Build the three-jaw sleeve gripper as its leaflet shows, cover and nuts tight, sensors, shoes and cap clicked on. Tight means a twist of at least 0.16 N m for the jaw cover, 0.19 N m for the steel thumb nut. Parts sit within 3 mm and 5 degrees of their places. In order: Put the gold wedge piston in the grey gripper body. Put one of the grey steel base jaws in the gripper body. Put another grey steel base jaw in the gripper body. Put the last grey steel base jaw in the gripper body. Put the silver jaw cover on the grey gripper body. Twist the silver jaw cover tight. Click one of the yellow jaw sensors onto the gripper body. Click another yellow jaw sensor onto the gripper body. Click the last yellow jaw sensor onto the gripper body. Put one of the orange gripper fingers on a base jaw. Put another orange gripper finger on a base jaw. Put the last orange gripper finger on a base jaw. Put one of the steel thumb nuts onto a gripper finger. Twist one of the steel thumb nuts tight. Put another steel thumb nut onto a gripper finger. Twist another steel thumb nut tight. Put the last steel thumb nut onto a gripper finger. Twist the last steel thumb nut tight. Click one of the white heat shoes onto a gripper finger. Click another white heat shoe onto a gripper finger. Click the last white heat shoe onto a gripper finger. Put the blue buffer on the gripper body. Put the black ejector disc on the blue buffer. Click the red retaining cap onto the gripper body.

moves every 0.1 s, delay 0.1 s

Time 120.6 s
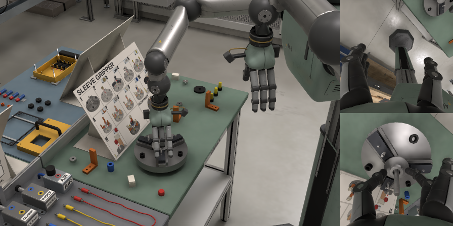C536 R489758563502600498512498401041t500469645i523599632m500528647r477596634e514659626 L554671510500600500483500599126t500576645i523426647m500426647r477426647e575596438

R501462501i500502498r500503497e498464500 Le499501499
R503457507m500499500r500502498e501457504
R506466524e506467521
R509482542e511483537
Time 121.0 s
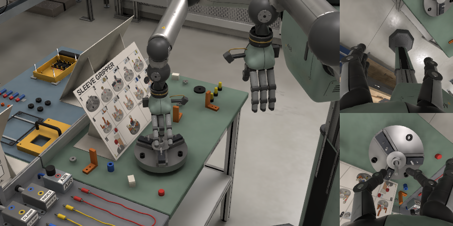C536 R489746563502600498512498401042t500470645i523602629m500529646r477601630e513643627 L554671510500600501483499599126t500576645i523426647m500426647r477426647e575596438

R510493554501501500500
R511501559
R511505559
R511507558
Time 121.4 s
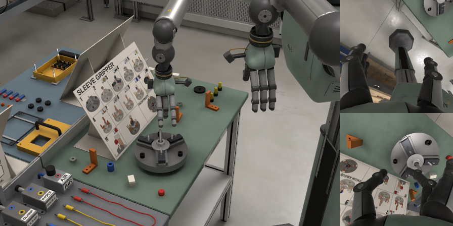C536 R493739584501600499511499401041t500470645i523602629m500529646r477602629e520639646 L554671510500600501483499599126t500576645i523426647m500426647r477426647e575596438

R510507548
R507505534e516501523
R504502518
R502500505
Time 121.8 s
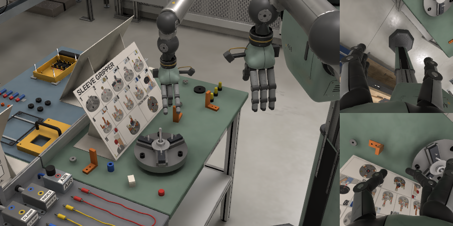C536 R497742605501600499511499401041t500470645i523602629m500529646r477602629e530640663 L554671510500600500483500599126t500576645i523426647m500426647r477426647e575596438

hold
hold
hold
hold
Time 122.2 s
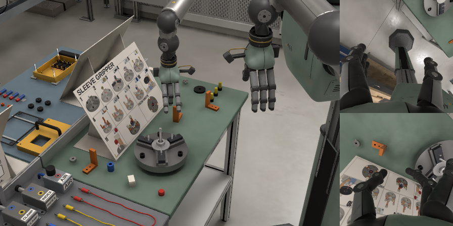C536 R497742607501600499511499401041t500470645i523602629m500529646r477602629e530640664 L554671510500600500483500599126t500576645i523426647m500426647r477426647e575596438

B501504497
B502513486
B504526471
B507539457
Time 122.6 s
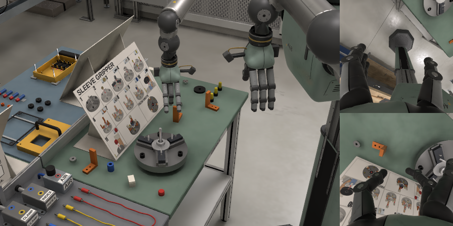C536 R498742608501600499510499400041t500470645i523602629m500529646r477602629e532640663 L554670510500600500485500599126t500576645i523426647m500426647r477426647e573596436

B510549446
B512557437
B512559434
B512558435
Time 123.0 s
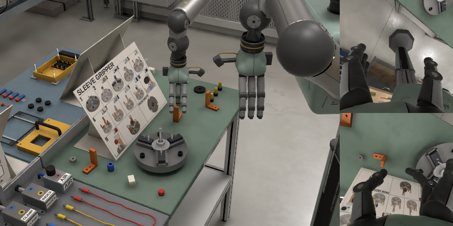C536 R507742605501600499494499400041t500470645i523602629m500529646r477602629e549640655 L546671500500600500501500600126t500576645i523426647m500426647r477426647e554596425

B511555438
B510548445
B508539455
B505527470
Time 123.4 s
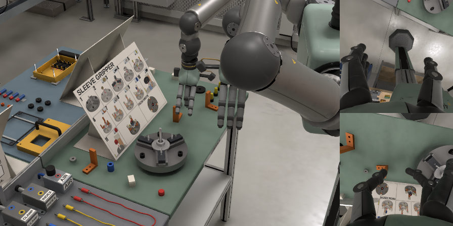C536 R516742602501600499475499403041t500470645i523602629m500529646r477602629e568640644 L536671491500600501519499598126t500576645i523426647m500426647r477426647e529596417

B502514485
hold
hold
hold
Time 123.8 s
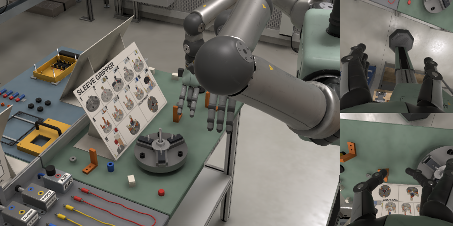C536 R519742600501600499470500405041t500470645i523602629m500529646r477602629e573640640 L532671488500600501525499597126t500576645i523426647m500426647r477426647e521596415

hold
hold
hold
hold
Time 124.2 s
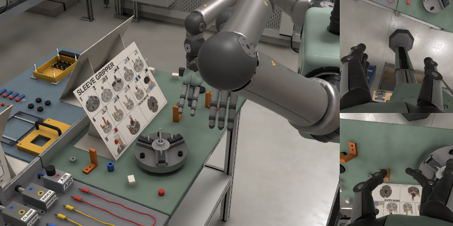C536 R519742602501600499470499405041t500470645i523602629m500529646r477602629e573640640 L532671490500600500525500597126t500576645i523426647m500426647r477426647e522596415

hold
hold
R506494511500498500500t500502500m500499500
R512490524500496500500t500505500m500496500
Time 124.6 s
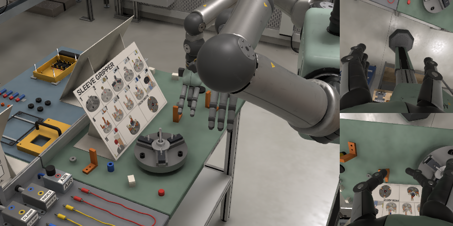C536 R519742601501600499470499405041t500470645i523602629m500529646r477602629e573640640 L532671489500600500525500597126t500576645i523426647m500426647r477426647e522596415

R518494538500493500500
R523502548500491500500t500505500m500496500
R525508552500490500500t500504500m500496500
R524510553500490500500e535504510
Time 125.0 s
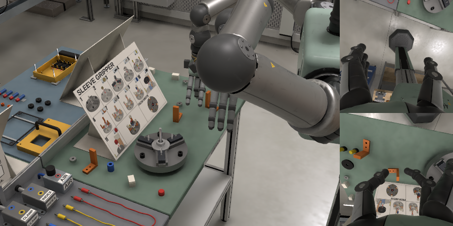C536 R526741617501600499479499402033t500474645i523602629m500525646r477602629e586641645 L532671489500600500525499597126t500576645i523426647m500426647r477426647e522596415

R524510552500491500500t500512496i500497503m500482494r500498502e531504507
R524510552500491500500t500501500i500501500m500499500r500501500e528506505
R524510551500490500500t500507498i500499501m500492498r500499501e523506503
R524509551501490500500t500496502i500501499m500507503r500501499
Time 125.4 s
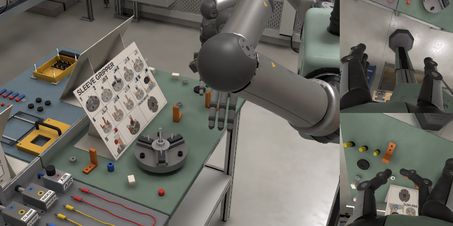C536 R536746640501600498494498400015t500481643i523602630m500514643r477602630e602643649 L532671489500600500525500597126t500576645i523426647m500426647r477426647e522596415

R524510551501490500500i500501499
R524512551500490500500r500501499
R523516549500491500500i500503497
R520521543501492500500
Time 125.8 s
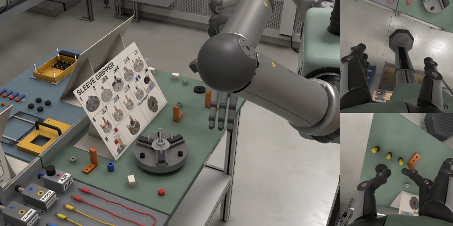C536 R546751663501600497509497400024t500478645i523601631m500520646r477603629e609646650 L532671489500600500525500597126t500576645i523426647m500426647r477426647e522596415

R514522530501494500500
R509519518501496500500i500503497e493511498
R505513507
R503509501
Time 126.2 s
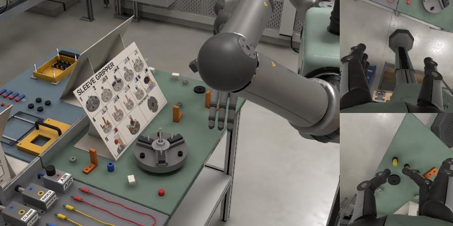C536 R552760678501600498518497402025t500478645i523600631m500521646r477603629e607649650 L532671490500600500525500597126t500576645i523426647m500426647r477426647e522596415

hold
hold
hold
hold
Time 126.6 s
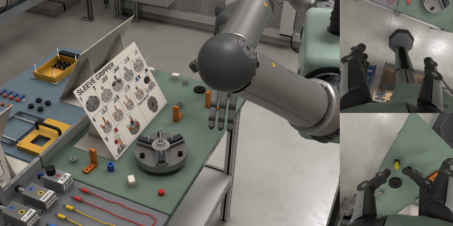C536 R553763678501600498518498402025t500478645i523600631m500521646r477603629e607650649 L532671489500600500525500597126t500576645i523426647m500426647r477426647e522596415

hold
R500499498
R500498498
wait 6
R501505498500500501500
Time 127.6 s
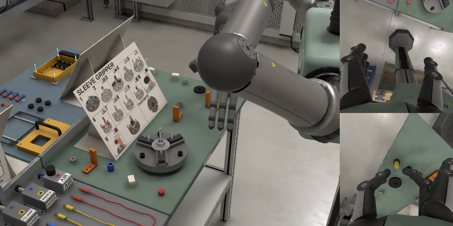C536 R552763678501600498518498402025t500478645i523600631m500521646r477603629e607650649 L532671489500600500525500597126t500576645i523426647m500426647r477426647e522596415

R501512498
R501515498500500501500
R500513499
R501510499
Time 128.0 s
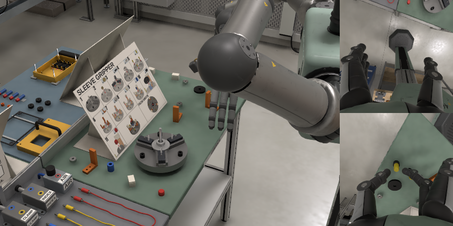C536 R552767678500600498518498402025t500478645i523600631m500521646r477603629e606652649 L532671489500600500525500597126t500576645i523426647m500426647r477426647e522596415

R501506499t500502500i500502498m500499500
R501502499t500505500m500496500
R501501499500501500500t500505500
Rt500505500i500503497m500495500
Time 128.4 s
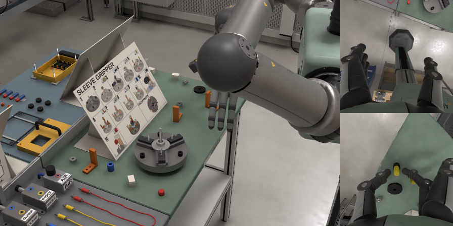C536 R552771678500600498518498402023t500479645i523600632m500520646r477603629e604653649 L532671489500600500525500597126t500576645i523426647m500426647r477426647e522596415

R500499499500499500500t500505500m500495500
Rt500505500
Rt500505500m500495500
R501498498t500501500m500499500
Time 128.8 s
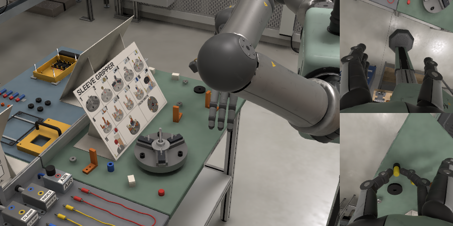C536 R552771678500600498518498402012t500485645i523599632m500515647r477603629e603654649 L532671489500600500525500597126t500576645i523426647m500426647r477426647e522596415

Rt500503498i500503498m500494497r500498502
R501498499t500506497i500499500m500489495r500495504
R501496499t500508496i500496504m500487494r500494505
R501493499i500494505m500489496r500494505
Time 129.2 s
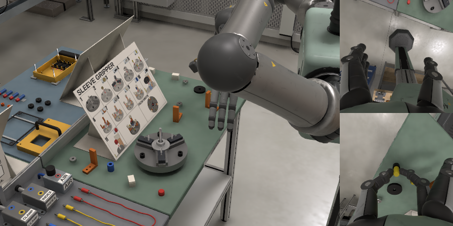C536 R552771678500600498518498402010t500486645i523600632m500513646r477601630e604653649 L532671489500600500525500597126t500576645i523426647m500426647r477426647e522596415

R501489499t500508497i500494505m500488496r500494505
R501485499i500493505r500493505
R501482498i500494504r500493505
R499478496i500494504m500488495r500493504
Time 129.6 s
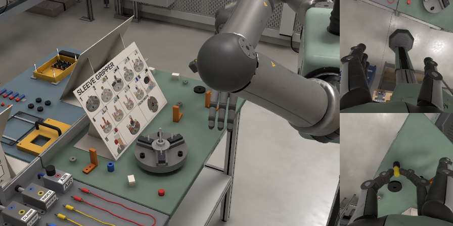C536 R553768678500600498518498402009t500486644i523594637m500513646r477595636e606652649 L532671489500600500525500597126t500576645i523426647m500426647r477426647e522596415

R492471485i500494504r500493504
R484465472r500493504
R477468461500501500500r500493504
R472473454i500499500r500493503
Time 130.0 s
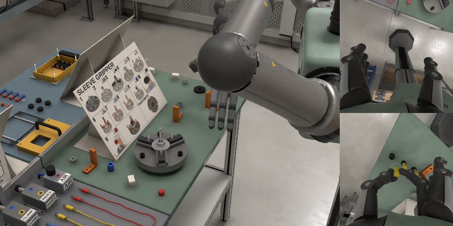C536 R549756672499600498519498402009t500486644i523586642m500513646r477585642e610649650 L532671490500600500525500597126t500576645i523426647m500426647r477426647e522596415

R471480451e480492499 Le499500502
R469483450
R468486449i500497501r500499501
R469489448
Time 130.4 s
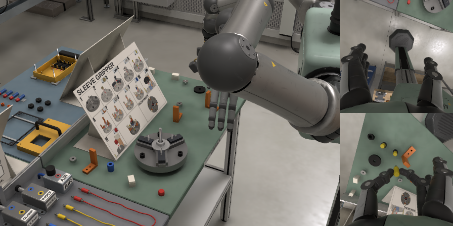C536 R536746652499600498518499402009t500486644i523584642m500513646r477578645e603646649 L532671489500600500525500597126t500576645i523426647m500426647r477426647e522596415

R468490447i500496502
R468490447i500496502e459494489
R468489448500501500500e458492487
R468488448e457492484
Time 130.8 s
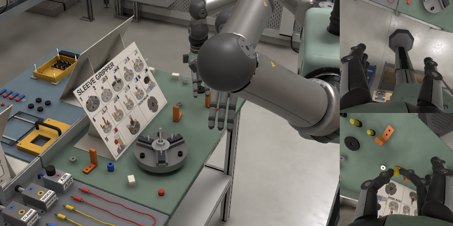C536 R522742629500600498518498402009t500486644i523580644m500513646r477578645e588644646 L532671489500600500525500597126t500576645i523426647m500426647r477426647e522596415

R468489447e454487479
R468490447e454487475
R468490448e455493472
R468490447e455490467
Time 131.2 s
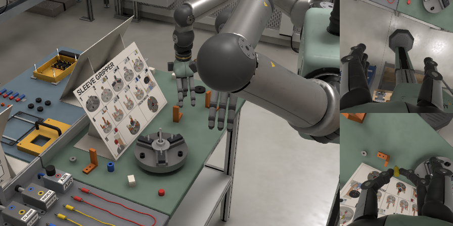C536 R508738607500600498517498401009t500486644i523578645m500513646r477578645e569639637 L532671489500600500525500597126t500576645i523426647m500426647r477426647e522596415

R468490448e457487463
R468492448e460493461
R468495446e462500459
R469500447e464505456
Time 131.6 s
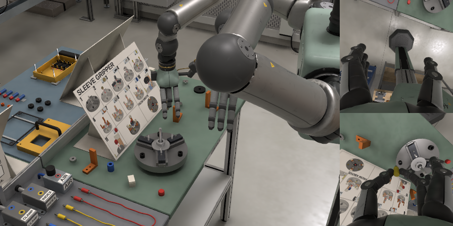C536 R493734584501600498517498401009t500486644i523578645m500513646r477578645e550635622 L532671489500600500525500597126t500576645i523426647m500426647r477426647e522596415

R472510452500501501500e468510455
R473519456
R476529461
R479533465
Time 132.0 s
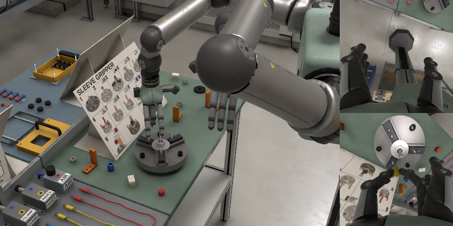C536 R480738563501600498516498401009t500486644i523578645m500513646r477578645e536639602 L532671489500600500525500597126t500576645i523426647m500426647r477426647e522596415

R486531475
R492524485
R497516494
R500509499
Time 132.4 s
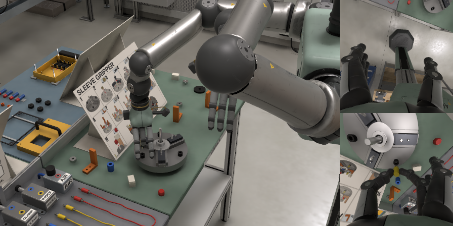C536 R473752551501600498516498401009t500486644i523578645m500513646r477578645e530649588 L532671489500600500525499597126t500576645i523426647m500426647r477426647e522596415

R501504501
hold
hold
hold
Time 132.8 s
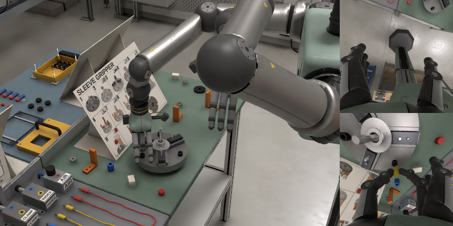C536 R473755550501600498516498401009t500486644i523578645m500513646r477578645e529651586 L532671489500600500525499597126t500576645i523426647m500426647r477426647e522596415

hold
hold
R503499502
R503499503
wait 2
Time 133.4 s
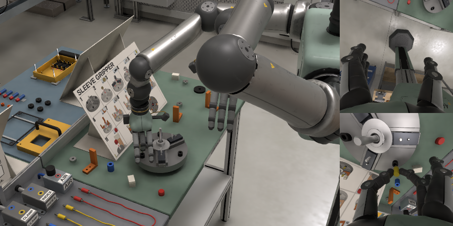C536 R473755551501600498516498401009t500486644i523578645m500513646r477578645e530650587 L532671489500600500525499597126t500576645i523426647m500426647r477426647e522596415

hold
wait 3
R503503502498500499500
R503506503495500499500
R501506503
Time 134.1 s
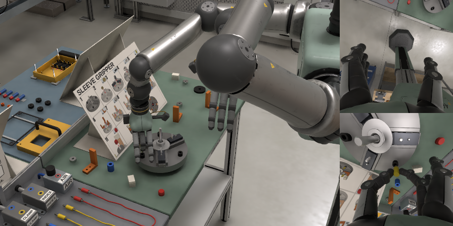C536 R473755551501600497516497401009t500486644i523578645m500513646r477578645e530651588 L532671489500600501525499597126t500576645i523426647m500426647r477426647e522596415

R499505502
R500505500
R502505499
R502502500500500500500
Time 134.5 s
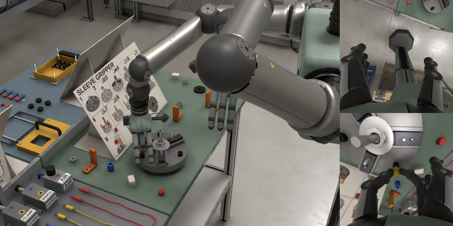C536 R473758552502600493516493401009t500486644i523578645m500513646r477578645e530653588 L532671489500600500525500597126t500576645i523426647m500426647r477426647e522596415

hold
hold
R502500500t500510496i500501499m500483492r500502499
R502501500t500519491i500504498m500471483r500504498
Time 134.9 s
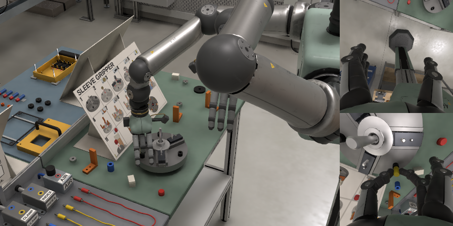C536 R473759551502600493516493401009t500486644i523578645m500513646r477578645e530654588 L532671489500600500525499597126t500576645i523426647m500426647r477426647e522596415

R501501500t500527485i500503498m500460473r500503498
R501502501t500528484i500501500m500460472r500501499
R502505501i500498501r500498501
R502507500
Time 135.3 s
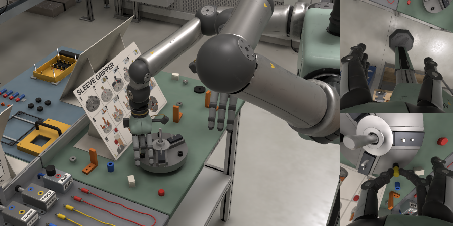C536 R473760551502600493516493401007t500487644i523581644m500512645r477580644e530654588 L532671489500600500525499597126t500576645i523426647m500426647r477426647e522596415

R502508500i500498501
R502510500t500527484i500498501m500459470
R502510500t500527484m500458469r500499500
Rt500528483m500458470
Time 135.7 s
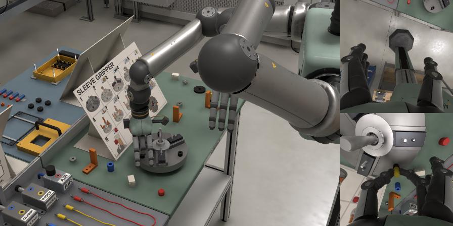C536 R473761552501600493515493401006t500488643i523579645m500512645r477579645e530655587 L533671489500600501525499597126t500576645i523426647m500426647r477426647e522596415

hold
hold
R502504500
R502500500
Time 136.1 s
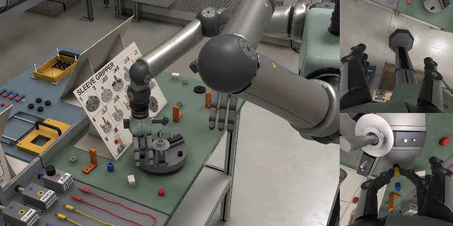C536 R473761552501600493516493401006t500488643i523578645m500512645r477578645e530656587 L533671489500600500525500597126t500576645i523426647m500426647r477426647e522596415

R502497500
R502495499
R502495499
hold
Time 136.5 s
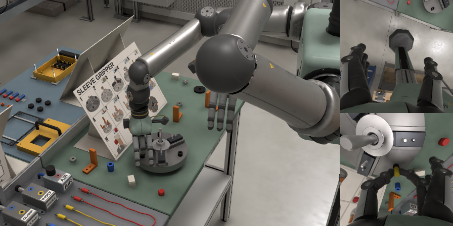C536 R473761552502600494516493401006t500488643i523578645m500512645r477578645e530655588 L532671489500600500525499597126t500576645i523426647m500426647r477426647e522596415

R502495500
hold
Rt500523488m500466480
R502498500t500508497m500487495
R502499500t500499500m500499500
Rm500500499
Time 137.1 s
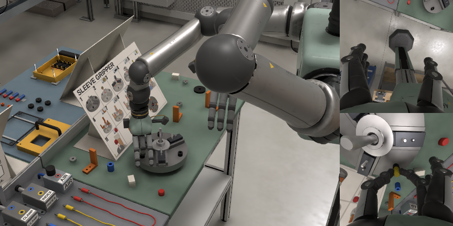C536 R473760552502600493516493401007t500487644i523578645m500512646r477578645e530655588 L532671489500600500525499597126t500576645i523426647m500426647r477426647e522596415

Rt500500499m500500499
Rt500500499m500501499
Rt500498499m500502500
Rt500495500i500508496m500505500r500508496
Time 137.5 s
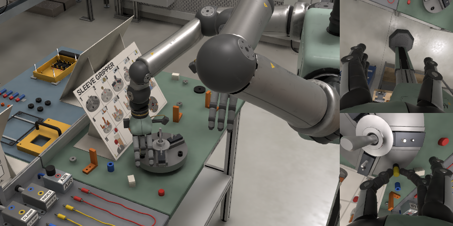C536 R473760552502600493516493401011t500485644i523578645m500514646r477578645e530655588 L532671489500600500525499597126t500576645i523426647m500426647r477426647e522596415

Rt500493501i500514492m500505501r500514493
R501497500t500495501i500519488r500514492
R501486500i500515490r500513491
R503474502i500511492r500512491e499482505
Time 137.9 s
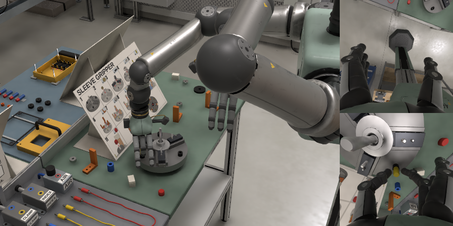C536 R473760551502600493516493401022t500479644i523590638m500519646r477589639e530655588 L532671489500600500525499597126t500576645i523426647m500426647r477426647e522596415

R508464511i500506495m500501500
R515459522t500498500i500504497m500502500r500506496
R521459530500499499500r500503498
R524463536
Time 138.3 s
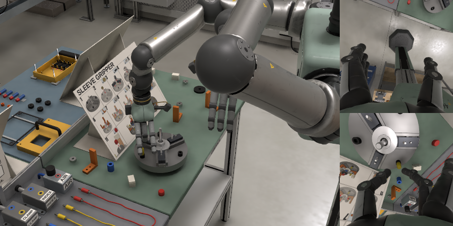C536 R476746556501600494516494401024t500478645i523601630m500520647r477601630e533645596 L532671489500600501525499597126t500576645i523426647m500426647r477426647e522596415

R528474542500499499500
R532486548501499499500
R534496550501498500500e531493539
R535501552e536495540
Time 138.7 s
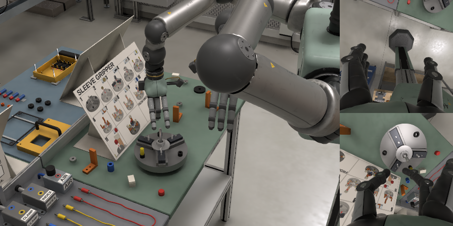C536 R487734574502600494518494402027t500477645i523602629m500521647r477602629e544637615 L532671489500600501525499597126t500576645i523426647m500426647r477426647e522596415

R536506553500499500500e537499536
R535510552500498500500e537503532
R534511550501498500500
R534511551
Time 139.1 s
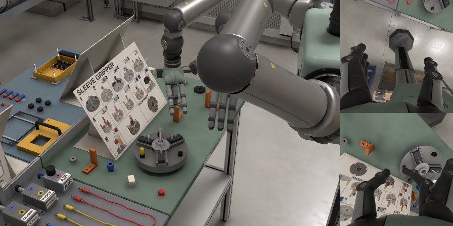C536 R502737596501600495520495402027t500477645i523602629m500521647r477602629e561636632 L532671489500600500525500597126t500576645i523426647m500426647r477426647e522596415

R535511551501499500500
R535511551501498500500
R534510549
R535511550501499500500e537504514
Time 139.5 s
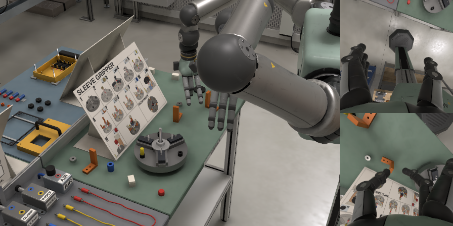C536 R516742619500600496522496403027t500477645i523602629m500521647r477602629e579639643 L532671489500600500525500597126t500576645i523426647m500426647r477426647e522596415

R535511550501499500500
R534510549501498500500
R535511550
R534512550501499500500e530513506
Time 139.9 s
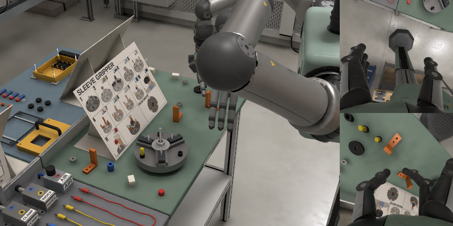C536 R529747638500600496524496403027t500477645i523602629m500521647r477602629e596642648 L532671489500600500525500597126t500576645i523426647m500426647r477426647e521596415

R532518547501499500500e522514504
R528524540501499500500
R520524529501499500500
R512521518
